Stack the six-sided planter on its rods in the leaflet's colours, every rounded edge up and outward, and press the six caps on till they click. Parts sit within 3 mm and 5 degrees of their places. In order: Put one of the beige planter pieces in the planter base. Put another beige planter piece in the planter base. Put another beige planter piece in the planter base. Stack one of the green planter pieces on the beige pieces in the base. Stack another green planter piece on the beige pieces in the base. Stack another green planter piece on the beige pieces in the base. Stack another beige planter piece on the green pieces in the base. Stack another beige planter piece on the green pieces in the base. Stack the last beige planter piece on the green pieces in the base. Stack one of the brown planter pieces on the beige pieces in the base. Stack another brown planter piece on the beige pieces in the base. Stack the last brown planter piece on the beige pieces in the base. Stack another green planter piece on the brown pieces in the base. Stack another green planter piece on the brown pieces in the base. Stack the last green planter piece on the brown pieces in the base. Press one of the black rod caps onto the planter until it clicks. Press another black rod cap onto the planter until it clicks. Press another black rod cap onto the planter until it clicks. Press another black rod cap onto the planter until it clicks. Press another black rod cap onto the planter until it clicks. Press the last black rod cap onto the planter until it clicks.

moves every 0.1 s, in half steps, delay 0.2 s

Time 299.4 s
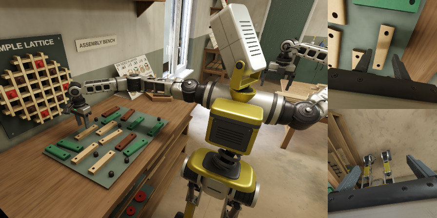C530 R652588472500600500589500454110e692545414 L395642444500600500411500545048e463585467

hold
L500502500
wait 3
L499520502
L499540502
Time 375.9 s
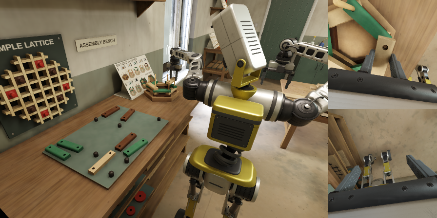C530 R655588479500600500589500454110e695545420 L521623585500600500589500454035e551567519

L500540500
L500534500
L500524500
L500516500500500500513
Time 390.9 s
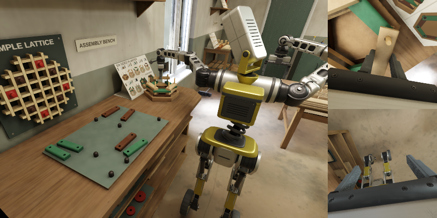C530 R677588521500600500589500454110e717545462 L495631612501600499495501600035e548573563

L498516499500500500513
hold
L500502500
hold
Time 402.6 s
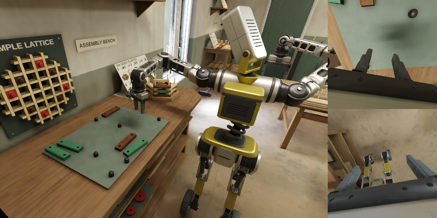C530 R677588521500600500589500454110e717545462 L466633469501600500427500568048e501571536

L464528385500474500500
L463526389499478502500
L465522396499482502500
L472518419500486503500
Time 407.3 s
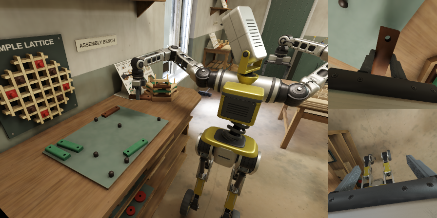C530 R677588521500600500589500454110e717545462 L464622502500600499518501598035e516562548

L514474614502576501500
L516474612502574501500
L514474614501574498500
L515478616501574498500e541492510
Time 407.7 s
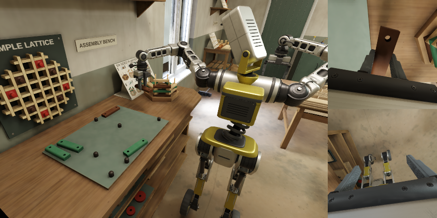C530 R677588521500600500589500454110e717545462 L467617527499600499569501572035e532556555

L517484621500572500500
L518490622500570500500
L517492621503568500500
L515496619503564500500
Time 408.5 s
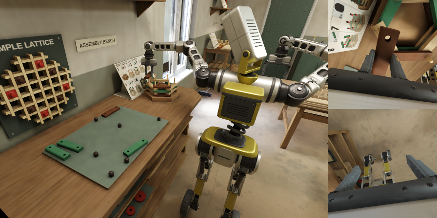C530 R677588521500600500589500454110e717545462 L474612580500600500597500476035e543555558

L506500556503520500500
L502500527
L499502507500502500500
hold
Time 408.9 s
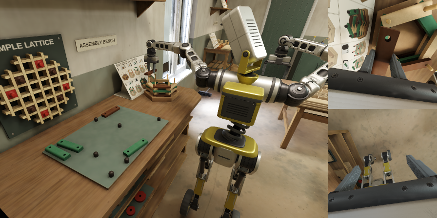C530 R677588521500600500589500454110e717545462 L476612596500600500589500454035e538559558

L500500500
L500500503
L508512516
L514524527
L513526523
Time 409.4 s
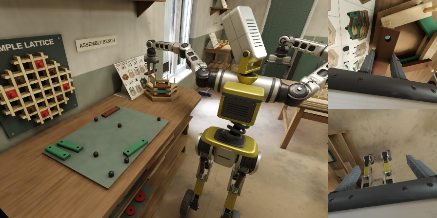C530 R677588521500600500589500454110e717545462 L476612597500600500589500454035e537559558

L507524513
L503518505
L500516503
L500514500
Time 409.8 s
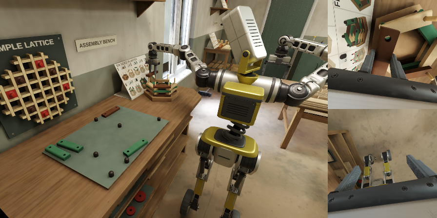C530 R677588521500600500589500454110e717545462 L479617602500600500589500454035e537563559

L498512499
L500508500
hold
hold
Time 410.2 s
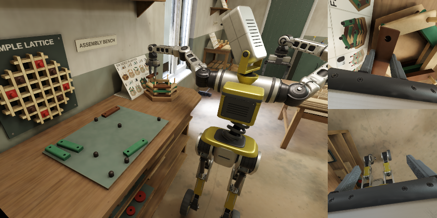C530 R677588521500600500589500454110e717545462 L479621602500600500589500454035e537564559

hold
L500516500
L500532500
L500538500
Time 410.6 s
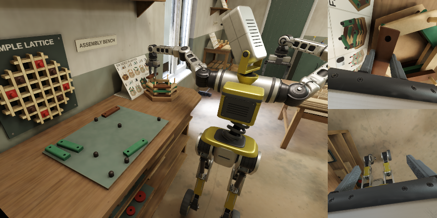C530 R677588521500600500589500454110e717545462 L479621602500600500589500454035e537565560

L500536500
L500528500
L498518499500500500513
hold
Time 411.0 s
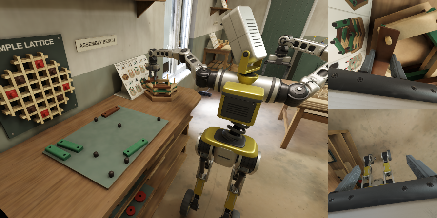C530 R677588521500600500589500454110e717545462 L479630602500600500589500454035e538568561

L500502500
hold
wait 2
L500472500
L497442498
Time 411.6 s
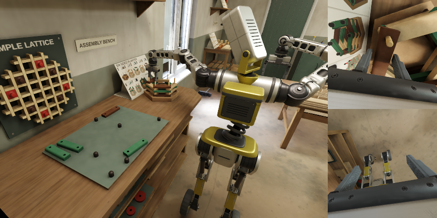C530 R677588521500600500589500454110e717545462 L479631602500600500589500454048e538569561

L490422484
L478422467
L458450441
L439484416
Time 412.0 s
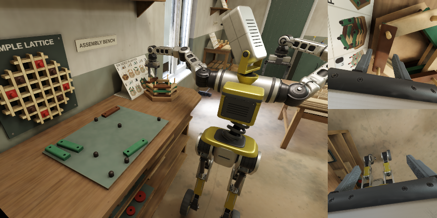C530 R677588521500600500589500454110e717545462 L477620600500600500589500454048e537564559

L432504405
L434514406
L435522408500502500500
L435530408
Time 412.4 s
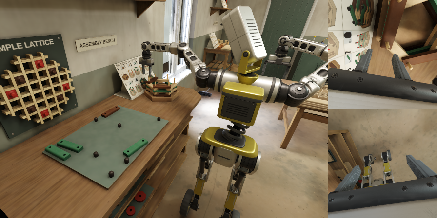C530 R677588521500600500589500454110e717545462 L466614584500600500589500454048e532558556

L436538411
L437544412
L439548413
L439548416
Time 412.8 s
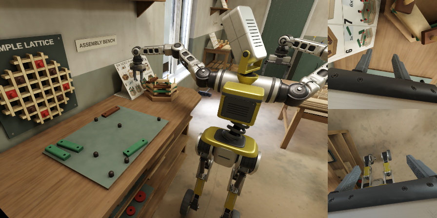C530 R677588521500600500589500454110e717545462 L452621564500600500588500453048e522559551

L439550416
L440550414
L442546418
L447542425
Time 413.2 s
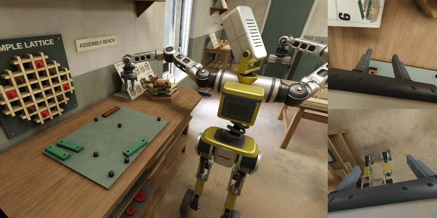C530 R677588521500600500589500454110e717545462 L438632544500600500588500453048e509564543

L458534441
L471524459502502501500
L487512482
L497502495
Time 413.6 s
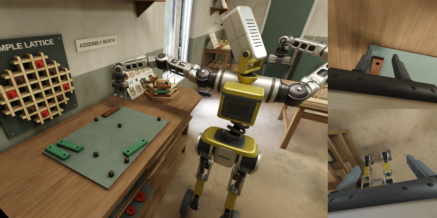C530 R677588521500600500589500454110e717545462 L427641528501600500588499453048e498573533

hold
L500500500
B498500500
B490500499
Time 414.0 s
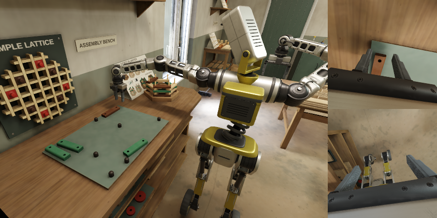C530 R677588521500600500589500454110e717545462 L425642526500600501588500452048e496575531

B475500498
B461500498
B454500498
B457500498
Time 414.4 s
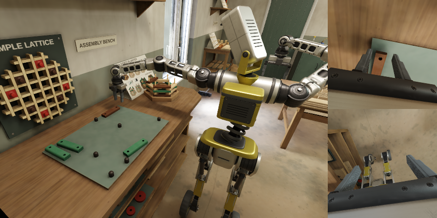C530 R675588517500600499589500454110e715545458 L423642522500600500588500452048e494575527

B469500498
B487500499
hold
hold
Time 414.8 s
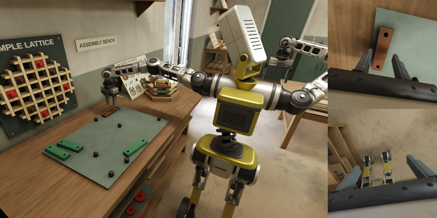C530 R667587500500600500588500453110e706545441 L415642506500600501588500452048e486575511

hold
hold
hold
hold
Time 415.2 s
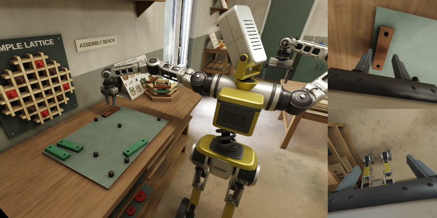C530 R667588500500600500588500453110e706545441 L415642507500600500588500452048e486575511

L500520500
L501540498
L500548500
L500542500
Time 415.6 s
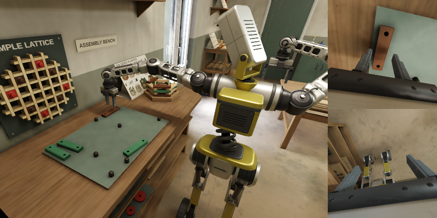C530 R667588500500600500588500453110e706545441 L415644507500600500588500452048e486575511

L500534500
L500524500
hold
L500502500
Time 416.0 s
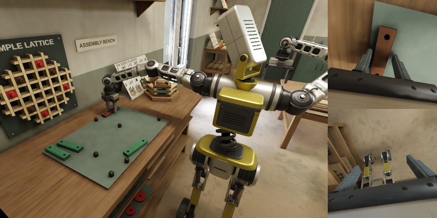C530 R667588500500600500588500453110e706545441 L415653507500600500588500452048e485578509

hold
hold
L500500500500500500478
hold
hold
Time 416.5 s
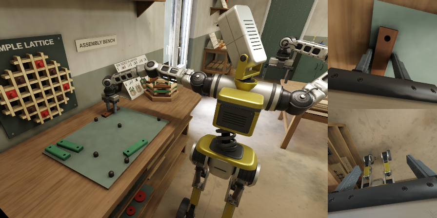C530 R667588500500600500588500453110e706545441 L415655507500600500588500452048e484578509

hold
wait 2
L500472500
L503442502
L522422520
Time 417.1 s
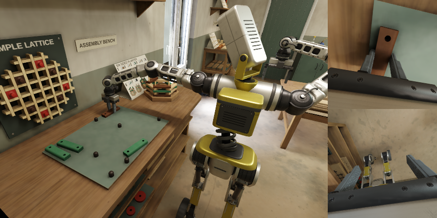C530 R667588500500600500588500453110e706545441 L415655507500600500588500452035e484578509

L544416537500498500500
L563426556500490500500
L575442566498482499500
L581450571498478499500
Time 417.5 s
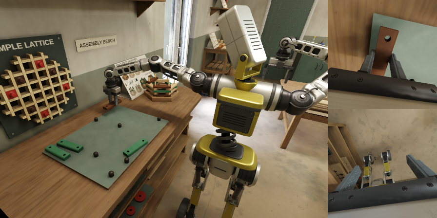C530 R667588500500600500588500453110e706545441 L420639511500600501588501452035e491570517

L584454571498476499500
L585454574500474497500
L585454574500472497500
L583456572498472499500
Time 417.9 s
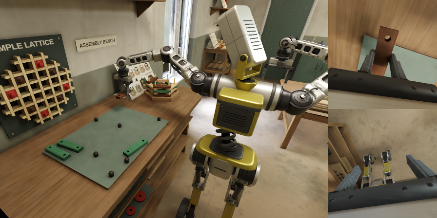C530 R667588500500600500588500453110e706545441 L437627526499600501594501467035e509559529

L583458572500470500500
L585462574501468498500
L586468575500468497500
L586478578498470499500
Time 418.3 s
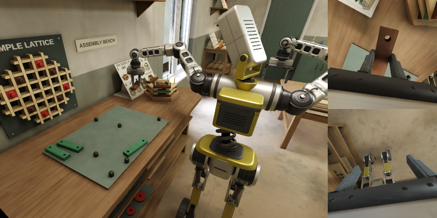C530 R667588500500600500588500453110e706545441 L456618542499600500599501488035e528554536

L588486579500470500500
L589492577500468500500
L589498577501468498500
L588500579501470498500
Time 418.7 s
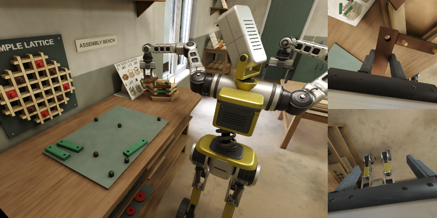C530 R667588500500600500588500453110e706545441 L475612560500600500599500512035e544554539

L588500579500472500500
L590500580500472500500
L589500577500474500500
L586500575501478498500
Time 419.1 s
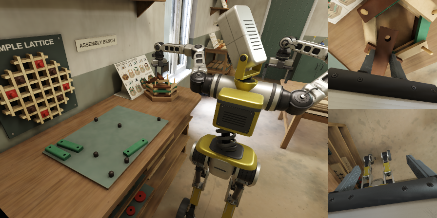C530 R667588500500600500588500453110e706545441 L495612577500600500594500534035e557558540

L578500569501480498500
L561498555500486500500
L540500536500492500500
L519500518
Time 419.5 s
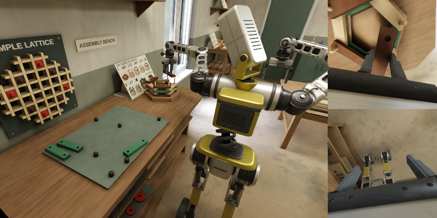C530 R667588500500600500588500453110e706545441 L513612594500600500586500550035e563562541

L506500505501498498500
hold
L500498500
L498500503
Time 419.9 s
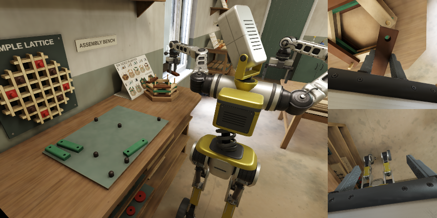C530 R667588500500600500588500453110e706545441 L519612599500600500584500554035e562563541

L489512514
L482524526
L484526523
L490522513
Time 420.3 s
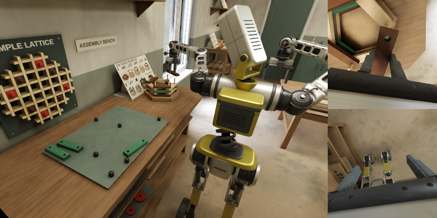C530 R667588500500600500588500453110e706545441 L518613600500600500584500554035e560564542

L496516505
L499516502
L500516500
L502512501
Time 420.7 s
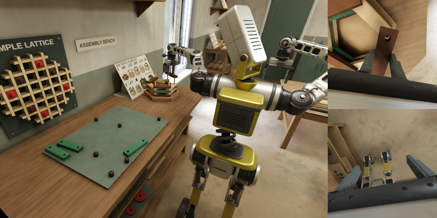C530 R667588500500600500588500453110e706545441 L516618603500600500584500554035e555567543

L500506500
hold
hold
hold
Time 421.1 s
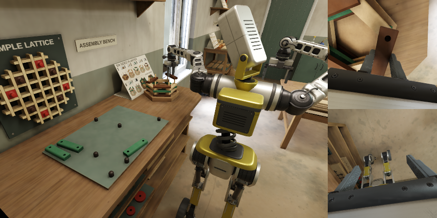C530 R667588500500600500588500453110e706545441 L516621604500600500584500554035e556569543

hold
hold
L502500501
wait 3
L500516500
L500532500
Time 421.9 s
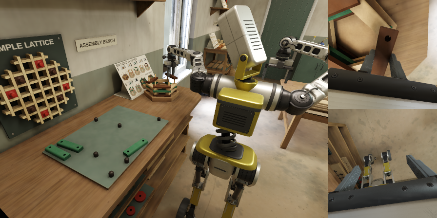C530 R667588500500600500588500453110e706545441 L516621604500600500584500554035e556569543

L499540502
L500536500
L500528500
L502518501500500500513
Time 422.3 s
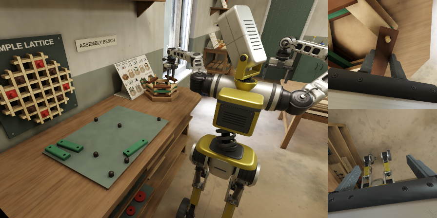C530 R667588500500600500588500453110e706545441 L516627604500600500584500554035e556572544

hold
hold
hold
hold
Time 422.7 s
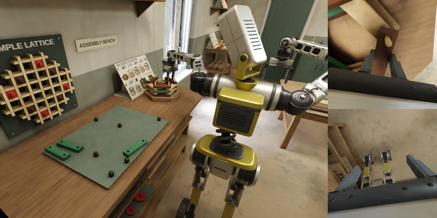C530 R667588500500600500588500453110e706545441 L516631604500600500584500554035e556574544

hold
hold
hold
L500470500
